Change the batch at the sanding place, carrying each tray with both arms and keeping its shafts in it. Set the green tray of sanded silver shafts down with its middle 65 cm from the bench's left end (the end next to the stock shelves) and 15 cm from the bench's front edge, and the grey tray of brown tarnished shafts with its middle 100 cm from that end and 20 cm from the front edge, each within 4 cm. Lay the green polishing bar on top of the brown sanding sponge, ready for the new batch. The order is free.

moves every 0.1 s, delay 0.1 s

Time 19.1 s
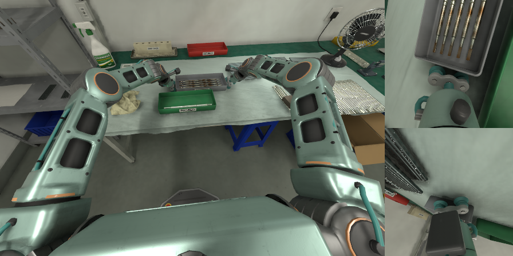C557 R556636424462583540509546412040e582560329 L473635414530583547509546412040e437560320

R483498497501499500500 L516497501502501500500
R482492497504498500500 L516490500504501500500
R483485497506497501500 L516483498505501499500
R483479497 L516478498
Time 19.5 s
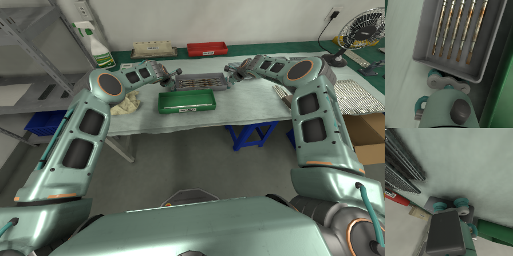C557 R555636423463583542506547412040e582558328 L474635414528583549509548413040e437559319

R483479497 L516478498
R483485498 L516485499
L516493499500501500500
hold
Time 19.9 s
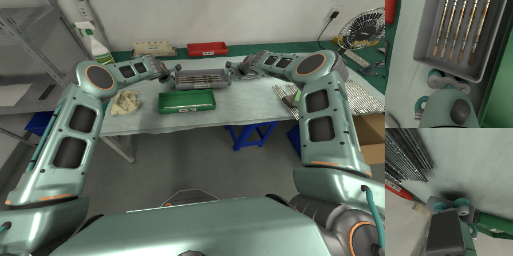C557 R555629423462581544506550414040e584553327 L474628414529581551510551414040e435554318

L516496499
hold
hold
hold
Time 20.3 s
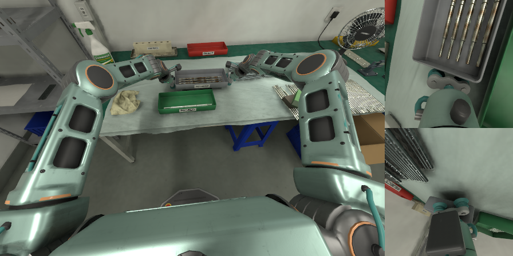C557 R555629423461581544506550414040e584553327 L474628415529581551509551415040e435554318

hold
hold
hold
hold
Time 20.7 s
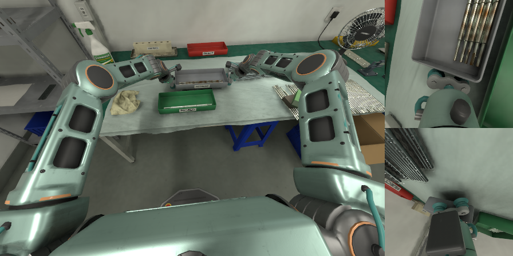C557 R555629423461581544506550414040e584553327 L474628414529581551509551415040e435554318

R487490497 L521490498
R491483496 L526483496500500498500
R497477493501497499500 L532476494500501497500
R503475491 L539474492499501496500
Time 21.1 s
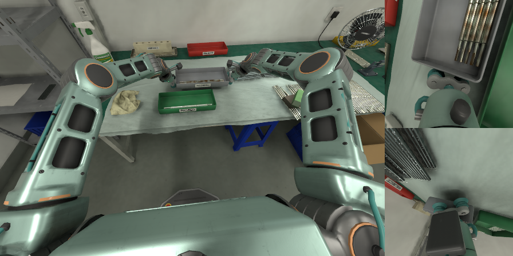C557 R556626423461581544507550414040e586551326 L475626414529581552509552415040e436552317

R514477490500497499500 L549477489499501495500
R524483488499496499500 L559483486498502494500
R531490487499496499500 L565490484498502494500
R534495486499496499500 L567495483499502494500
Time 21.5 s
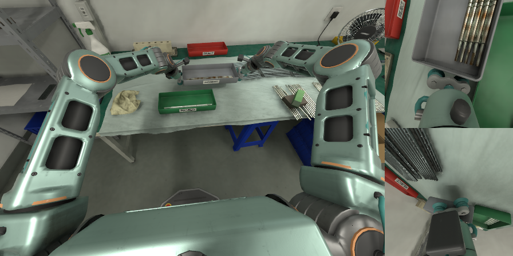C557 R569618419461581543508549413040e594545322 L488618410535579550510550414040e439547317

R534497486499496499500 L567497483499502493500
R534497487499496499500 L566498483499502493500
R535497487499496499500 L566497483499502493500
R535497487 L566497482499502493500
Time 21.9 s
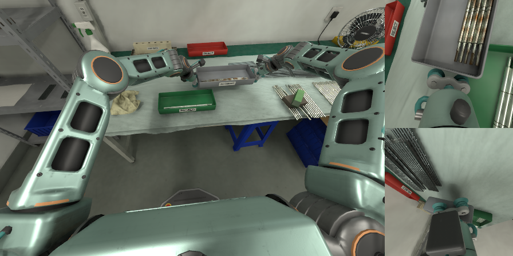C557 R590617414460582540509547412040e604546317 L510618404543576548511549413040e447548316

R536498487499496499500 L566497482499502493500
R535500488499496498500 L565500482499502493500
R529510490 L557510484499502494500
R520521492500497499500 L548521487499501495500
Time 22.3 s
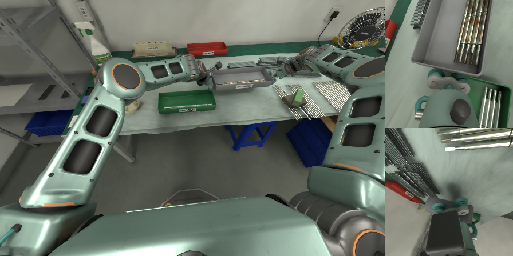C557 R611617409460583538511545412040e611550314 L531618398551572546513547413040e457552316

R506529496500497499500 L534528492
R493531500 L520529495499500498500
R486526501 L514524496
R485519501 L512517497
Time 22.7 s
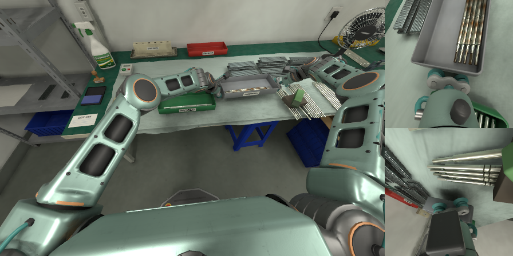C557 R620629406459584537512545411040e613560314 L541630394555570545514546412040e463563316

R485512500 L513510497
R486509500 L513506497
L513506496
hold
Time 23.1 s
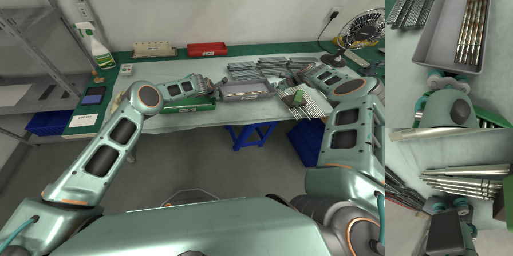C557 R621635406460584537511545411040e613564315 L541635395555570546514546412040e464567316

L513506496
hold
R486499502 L512506496
R491499503 L507506495
R496498504 L502505494
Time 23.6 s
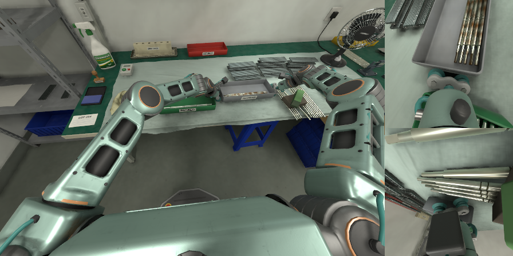C557 R621636406460584537511544411040e613565315 L541635395555570545514546412040e464567316

R501496504 L498503494500499500500
R504493503502498499500 L495499495
R504487502 L495492496501500500500
R503481500 L497485497
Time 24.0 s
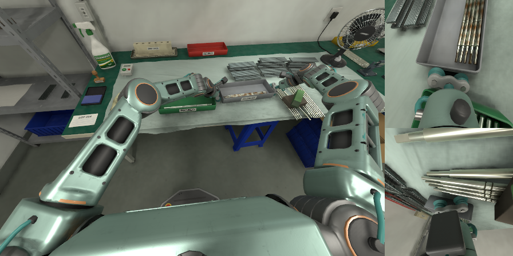C557 R622634407459584537514545412040e612567316 L540634394555570545514545412040e462565317

R503473498 L498473497e497474498
R504465497500500499500 L497465496e496468496
R506460492500500497500 L497461491499500503500e495467495
R506460486499500494500 L496460485497499505500e495463492
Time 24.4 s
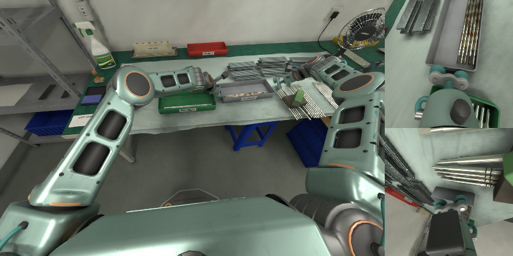C557 R623624407459583537514546412040e613559314 L538624392555570546514546412040e460555316

R508462478498500493500 L497462477497499506500
R510466472498500492500 L497466471497500507500
R511473471498501492500 L497473471496500507500
R509478475498501493500 L498478475496500506500
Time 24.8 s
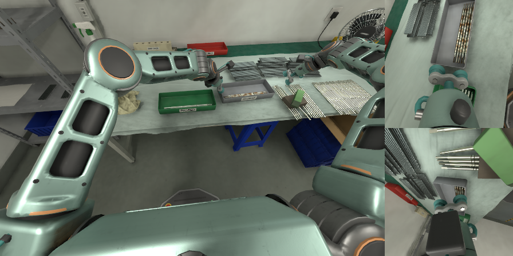C557 R626608399468587536518543412040e616539306 L537608384548576544511544411040e458539312

R506484482498500495500 L498484481497500505500
R504489487498500496500 L499488486498500504500
R502495493 L499494493
hold
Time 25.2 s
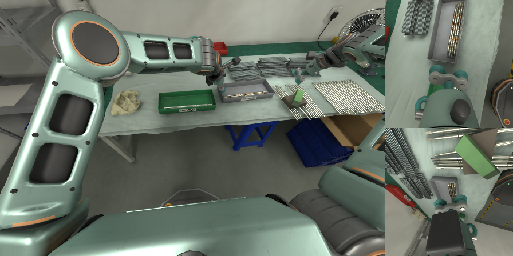C557 R629600390475590535521540411040e616528299 L536601375543581541508541409040e458529307

hold
hold
hold
L500500499
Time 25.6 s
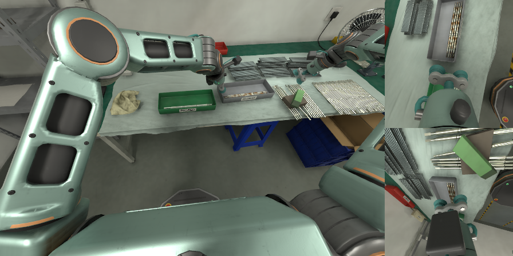C557 R629600390475591534521539411040e615528299 L536600374542581540508541409040e458528306

hold
L500500500
hold
hold
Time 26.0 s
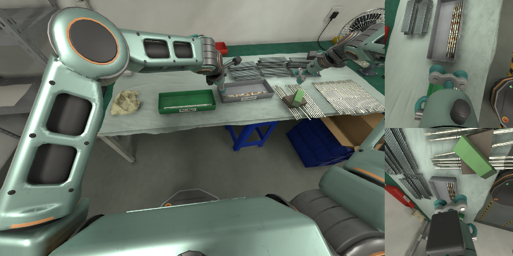C557 R629600390475591534521539411040e615528299 L536601374542581540508541409040e458528307

hold
hold
hold
hold
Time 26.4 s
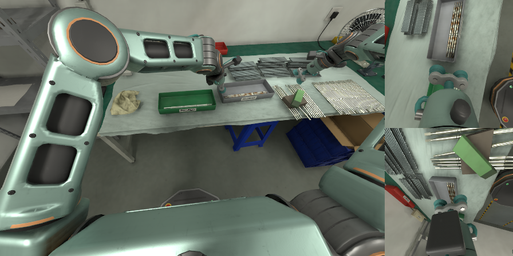C557 R629600390475591534521539411040e615528299 L536600374542581540508541409040e458528307

done
